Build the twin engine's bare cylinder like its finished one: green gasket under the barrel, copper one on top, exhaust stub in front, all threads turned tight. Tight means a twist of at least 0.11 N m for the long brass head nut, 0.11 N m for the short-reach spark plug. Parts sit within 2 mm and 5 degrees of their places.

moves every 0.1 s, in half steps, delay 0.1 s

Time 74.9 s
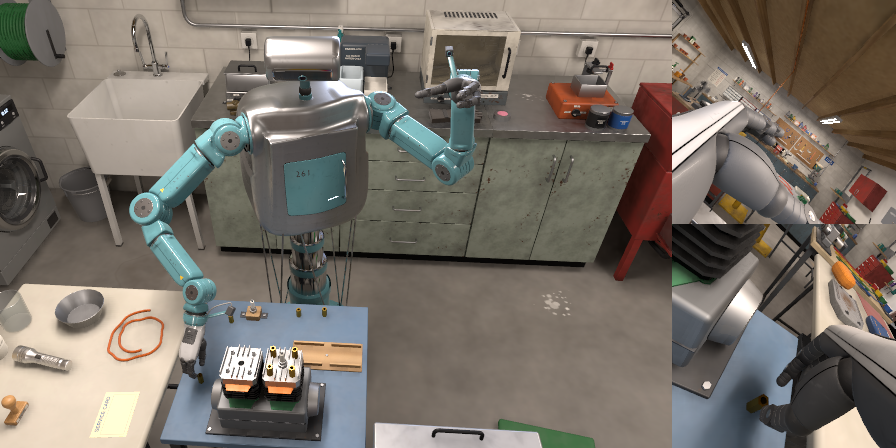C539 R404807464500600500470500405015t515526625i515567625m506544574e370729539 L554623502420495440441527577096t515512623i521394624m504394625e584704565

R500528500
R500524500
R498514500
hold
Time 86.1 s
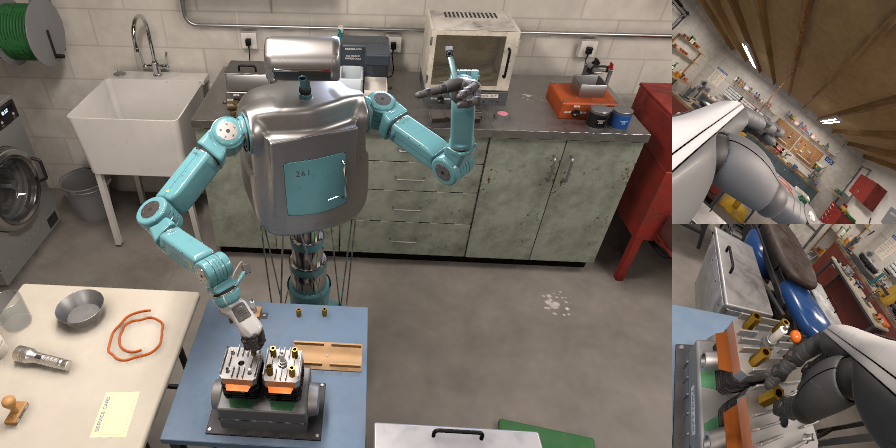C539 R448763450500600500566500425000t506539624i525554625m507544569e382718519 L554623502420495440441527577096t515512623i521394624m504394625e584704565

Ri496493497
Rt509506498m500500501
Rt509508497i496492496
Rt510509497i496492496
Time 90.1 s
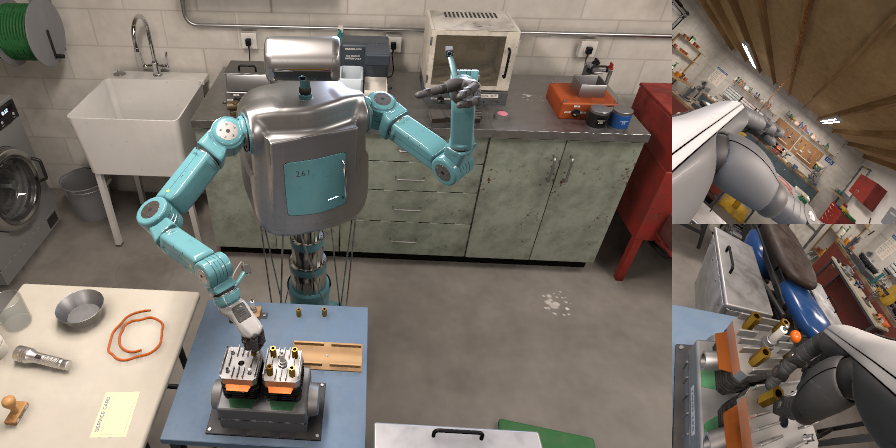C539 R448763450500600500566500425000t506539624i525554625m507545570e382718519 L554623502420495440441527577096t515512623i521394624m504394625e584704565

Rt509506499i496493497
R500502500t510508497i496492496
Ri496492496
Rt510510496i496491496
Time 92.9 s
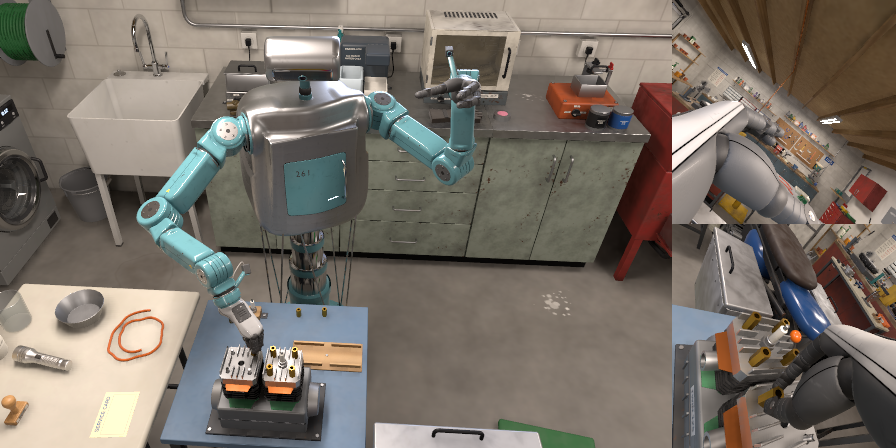C539 R448764450500600500566500425003t516534624i516559626m507545570e382718519 L554623502420495440441527577096t515512623i521394624m504394625e584704565

Rt501496500i500505500
Rt498497500i502503500
Rt493500500i507501500
Rt489504500i511497500
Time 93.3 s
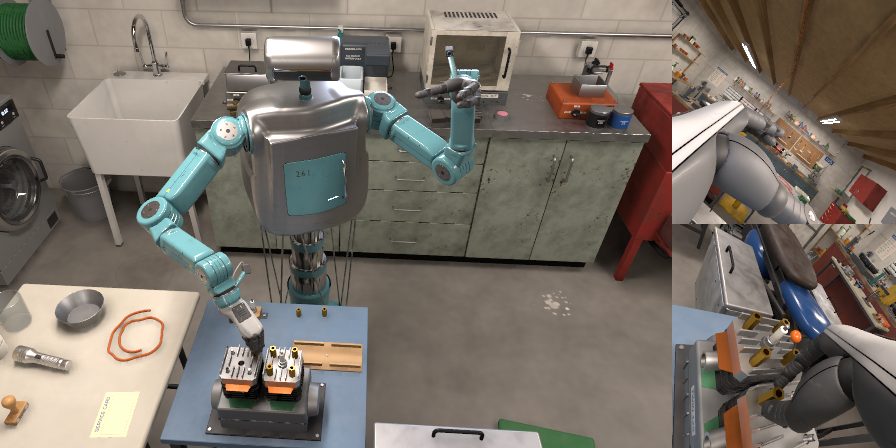C539 R448764450499600500566500425009t513530624i519563626m507545570e382718519 L554623502420495440441527577096t515512623i521394624m504394625e584704565

Rt489506500i510494500
Rt495507499i505493499
Rt502509499i498491498
Rt508510498i494489497
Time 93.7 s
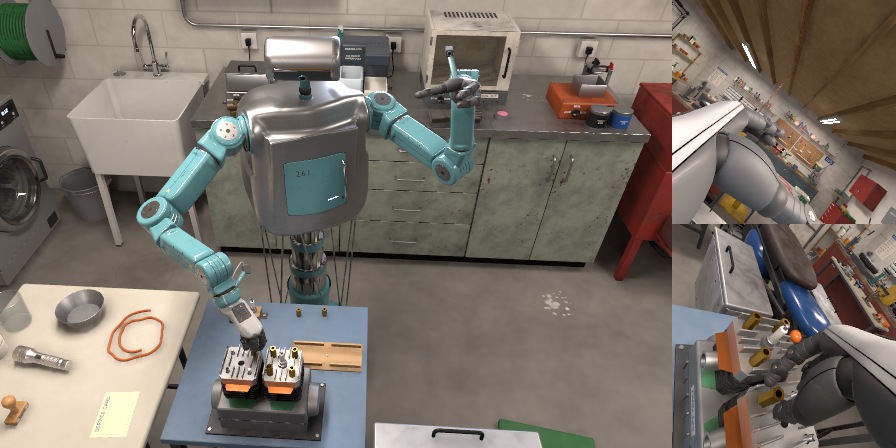C539 R448764450499600500566500425000t504538624i527555625m507545570e382718519 L554623502420495440441527577096t515512623i521394624m504394625e584704565

Rt509510498i495490497
Rt509506499i496493498
Rt510506499
Rt510506498i496493497
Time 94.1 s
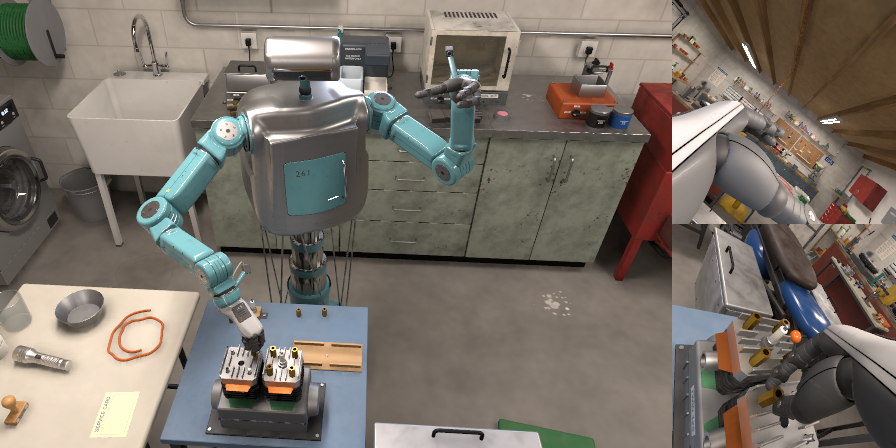C539 R448763450500600500566500425000t507538624i524555626m507545570e382718519 L554623502420495440441527577096t515512623i521394624m504394625e584704565

Rt510508497
Rt510509497i496492496
Ri496491496
Rt510511496
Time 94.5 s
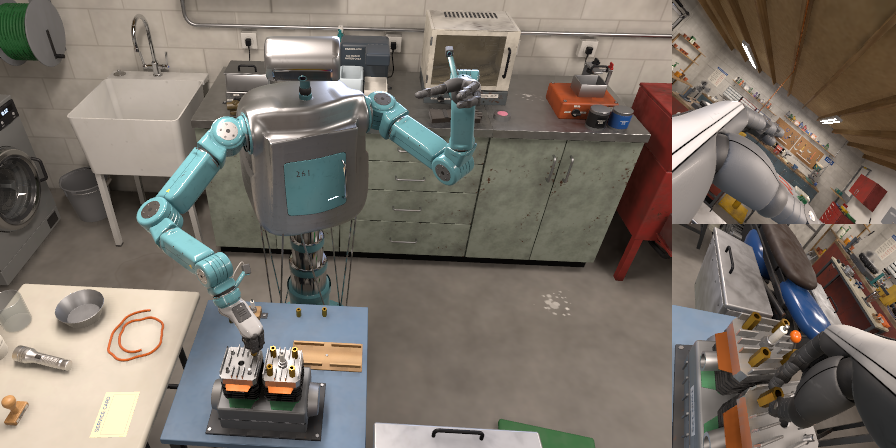C539 R448763450500600500566500425001t511535624i519557626m507545570e382718519 L554623502420495440441527577096t515512623i521394624m504394625e584704565

hold
Ri500489496
Rt502498500i498503500
Rt501495500i498505500
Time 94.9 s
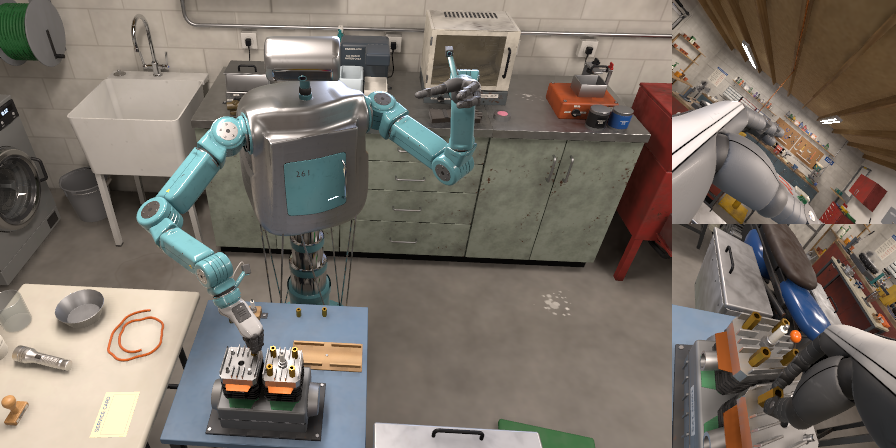C539 R448764450500600500566500425003t515534624i516559626m507545570e382718519 L554623502420495440441527577096t515512623i521394624m504394625e584704565

Rt500496500i500505500
Rt495498500i505502500
Rt490502500i509498500
Rt488506500i511495500
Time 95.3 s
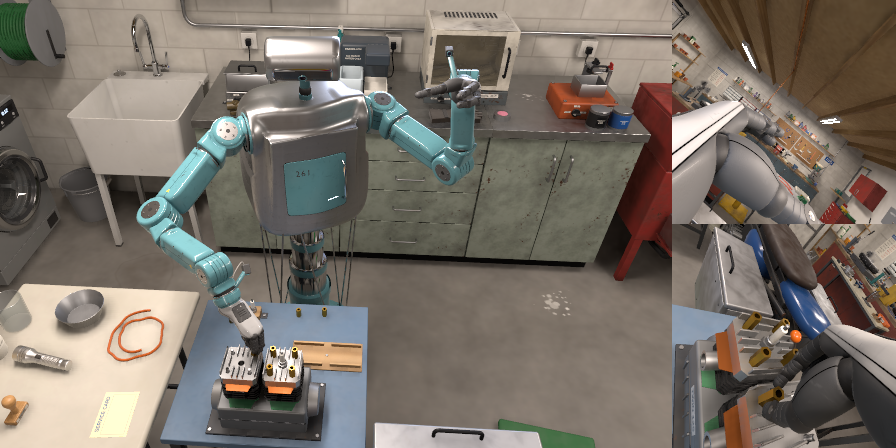C539 R448764450499600500566500425008t510530624i521562626m507545570e382718519 L554623502420495440441527577096t515512623i521394624m504394625e584704565

Rt492507499i507494499
Rt500508499i501493499
Rt507510499i496490498
Rt509511498i494489497
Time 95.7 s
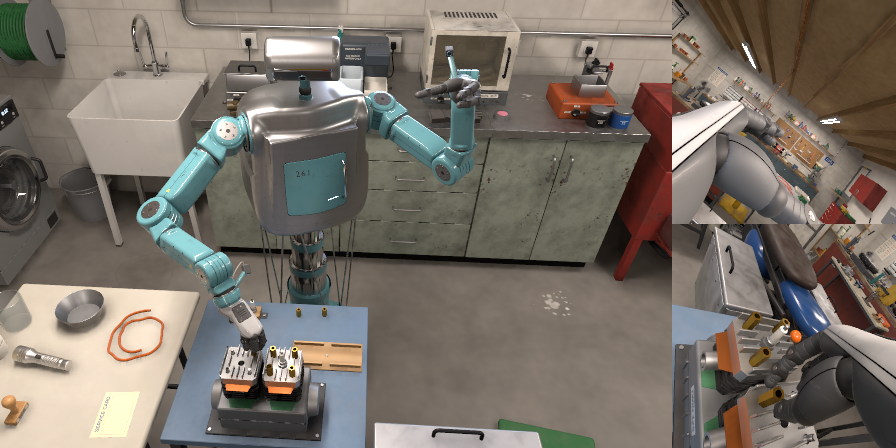C539 R448764450499600500566500425000t505539624i526554625m507545570e382718519 L554623502420495440441527577096t515512623i521394624m504394625e584704565

Rt510506499i496493498
R500502500
Rt510506498i497493497
Ri496492496
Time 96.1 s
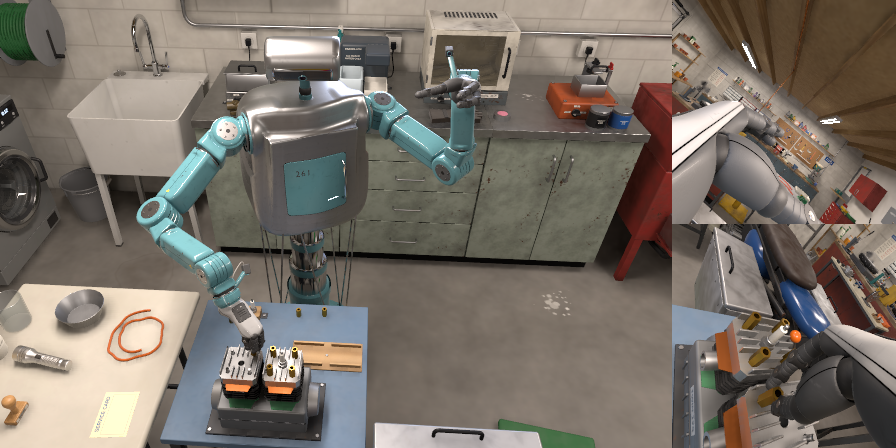C539 R448763449500600500566500425000t508537624i524555626m507545570e382718519 L554623502420495440441527577096t515512623i521394624m504394625e584704565

Rt510508497i496492496
Rt510509497i496491496
Rt510511496
Ri498490496
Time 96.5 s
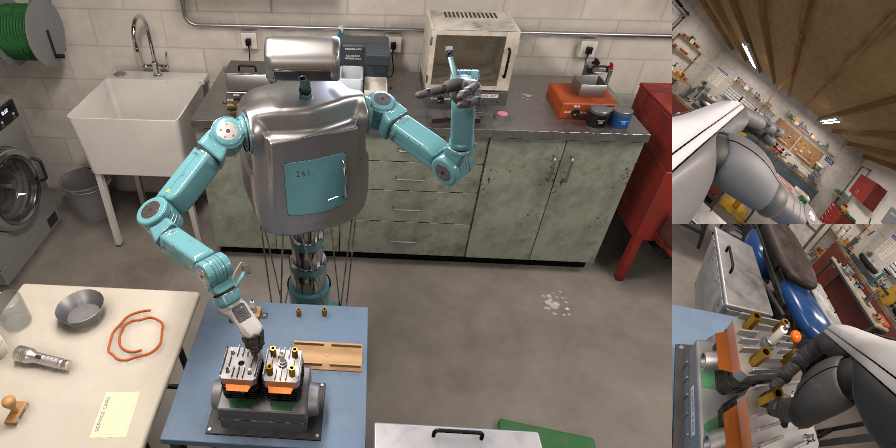C539 R448764449500600500566500425002t512535624i519558626m507545570e382718519 L554623502420495440441527577096t515512623i521394624m504394625e584704565

Ri499489496
Rt503499500i498502500
Rt502496500i498504500
Rt501496500i499505500
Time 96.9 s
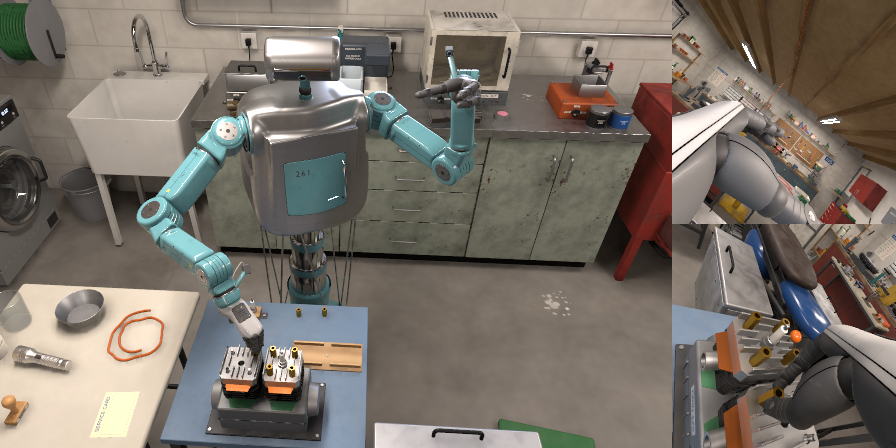C539 R448764450499600500566500425005t516533624i516560626m507545570e382718519 L554623502420495440441527577096t515512623i521394624m504394625e584704565

Rt497497500i503503500
Rt492500500i508500500
Rt488504500i511496500
Rt490506500i510494500
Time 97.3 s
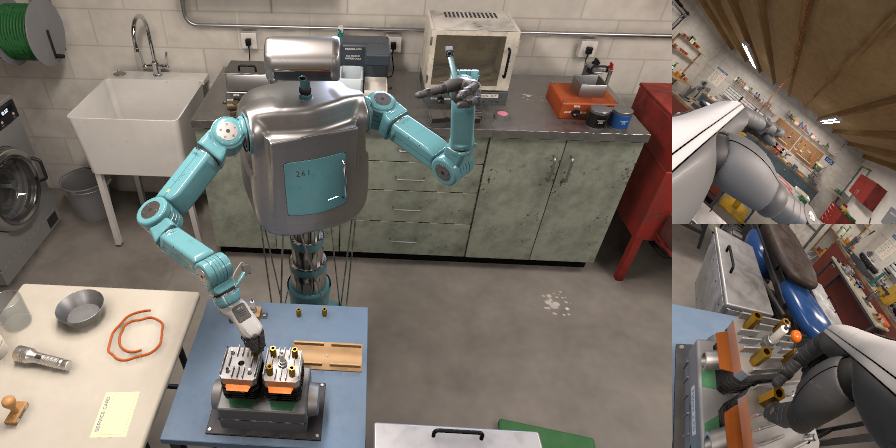C539 R448764450499600500566500425007t508531624i524561626m507545570e382718519 L554623502420495440441527577096t515512623i521394624m504394625e584704565

Rt497508499i504493499
Rt504510499i497491498
Rt509511498i494489497
Rt510507499i495492498
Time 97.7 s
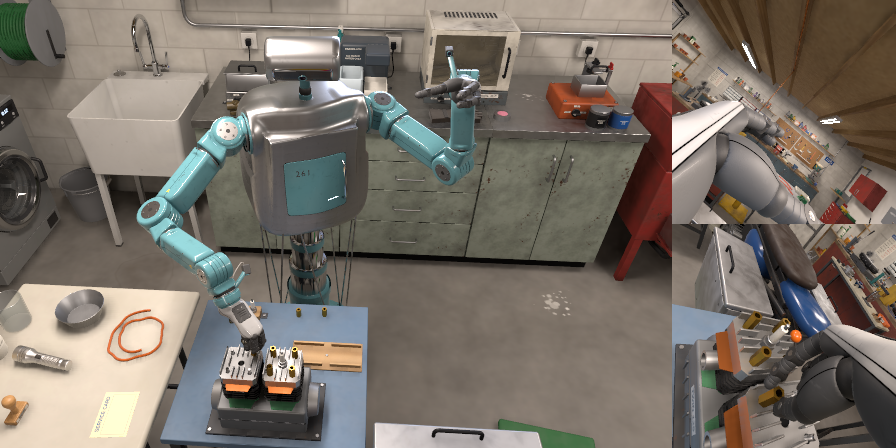C539 R448764450499600500566500425000t506539624i526554625m507545570e382718519 L554623502420495440441527577096t515512623i521394624m504394625e584704565

hold
Rt509506498i496493497
Rt509507497
Rt509508497i496492496
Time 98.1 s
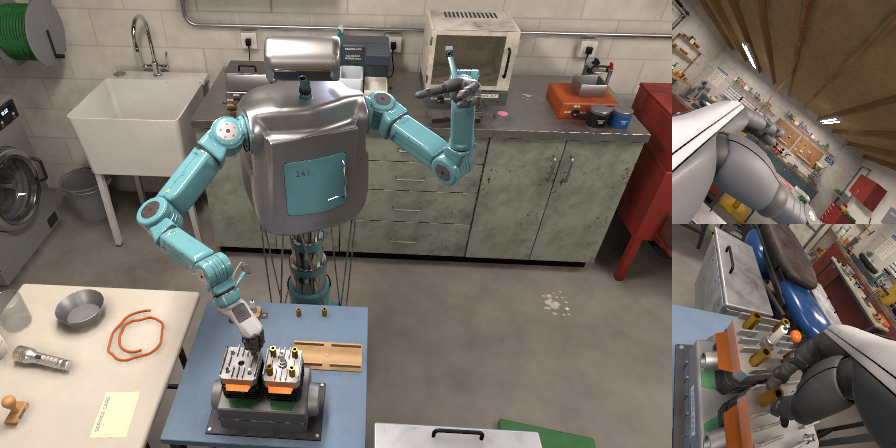C539 R448764450500600500566500425000t508537624i523555626m507545570e382718519 L554623502420495440441527577096t515512623i521394624m504394625e584704565

Rt509509497i496492496
Rt509510497i496491496
Rt509511496
Rt508512496
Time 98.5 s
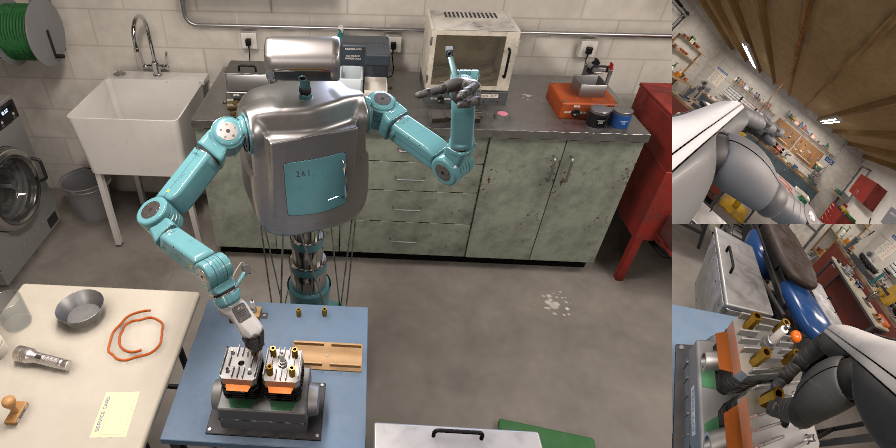C539 R448764450500600500566500425002t513534624i517558626m507545570e382718519 L554623502420495440441527577096t515512623i521394624m504394625e584704565

Rt503500500i498501500
Rt502497500i499503500
Rt501496500i499505500
Rt499497499i502503499
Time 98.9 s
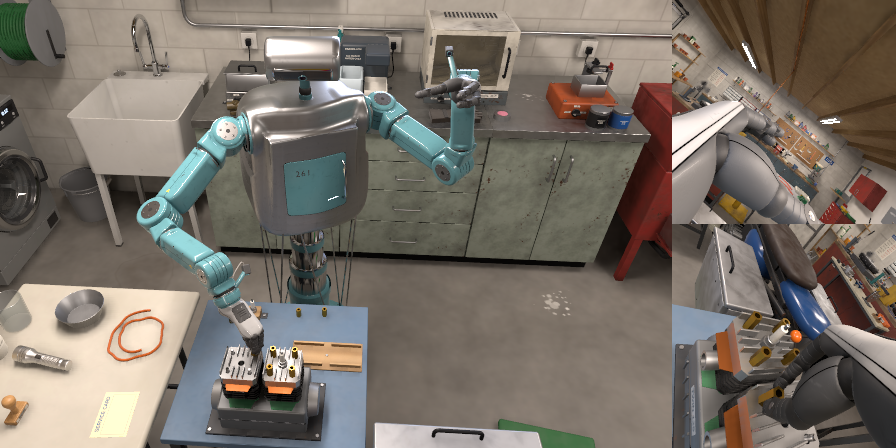C539 R448764450499600500566500425007t516532624i516561626m507545570e382718519 L554623502420495440441527577096t515512623i521394624m504394625e584704565

Rt494499500i506501500
Rt489503500i510498500
Rt488506500i510495500
Rt494507500i506494500
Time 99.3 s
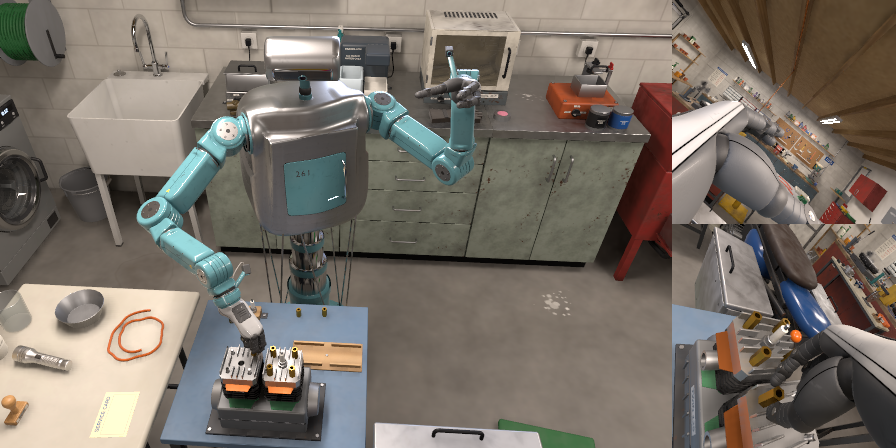C539 R448764450499600500566500425005t505533624i526560625m507545570e382718519 L554623502420495440441527577096t515512623i521394624m504394625e584704565

Rt502508499i500492499
Rt508510498i495489497
Rt509510498i494489497
Rt509506499i496493498
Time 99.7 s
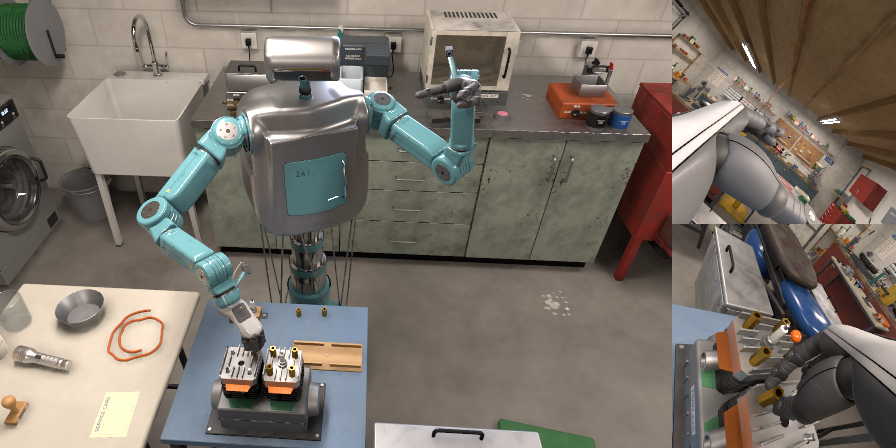C539 R448764450499600500566500425000t506539624i525554625m507545570e382718519 L554623502420495440441527577096t515512623i521394624m504394625e584704565

Rt509506499
Rt510507498i497493496
Ri496493496
Rt510508497i495492496
